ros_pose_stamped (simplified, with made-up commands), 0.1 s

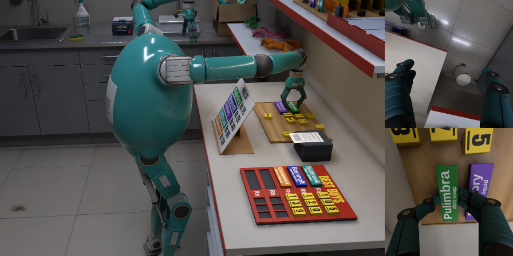R 623 -132 30, 0 1 -100, -97 26 0, 32, tips 0 -24 145, 12 24 146, -12 24 146. L 268 365 272, -1 0 -100, -3 100 0, 126, tips 0 75 145, 12 -74 147, -12 -74 147. Base. Camera -396 -1658 822, 28 84 -46, 95 -32 -1
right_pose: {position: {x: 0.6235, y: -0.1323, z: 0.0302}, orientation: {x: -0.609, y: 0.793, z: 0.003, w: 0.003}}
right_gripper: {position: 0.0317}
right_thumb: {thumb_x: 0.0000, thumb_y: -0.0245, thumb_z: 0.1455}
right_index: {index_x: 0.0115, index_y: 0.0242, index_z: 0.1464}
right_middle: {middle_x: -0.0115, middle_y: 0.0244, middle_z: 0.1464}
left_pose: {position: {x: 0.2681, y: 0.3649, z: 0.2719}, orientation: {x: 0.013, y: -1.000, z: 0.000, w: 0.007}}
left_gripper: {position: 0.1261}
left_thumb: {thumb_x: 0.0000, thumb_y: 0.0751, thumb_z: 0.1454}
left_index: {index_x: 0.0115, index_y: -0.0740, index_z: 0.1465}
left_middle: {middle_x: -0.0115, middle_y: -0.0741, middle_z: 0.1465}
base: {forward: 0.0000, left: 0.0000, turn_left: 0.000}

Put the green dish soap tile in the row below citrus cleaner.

right_pose: {position: {x: 0.6235, y: -0.1323, z: 0.0392}, orientation: {x: -0.609, y: 0.793, z: 0.003, w: 0.003}}
right_gripper: {position: 0.0167}
right_thumb: {thumb_x: 0.0000, thumb_y: -0.0156, thumb_z: 0.1430}
right_index: {index_x: 0.0115, index_y: 0.0175, index_z: 0.1446}
right_middle: {middle_x: -0.0115, middle_y: 0.0175, middle_z: 0.1444}
left_pose: {position: {x: 0.2682, y: 0.3649, z: 0.2720}, orientation: {x: 0.014, y: -1.000, z: -0.001, w: 0.006}}
base: {forward: -0.0002, left: -0.0002, turn_left: 0.000}
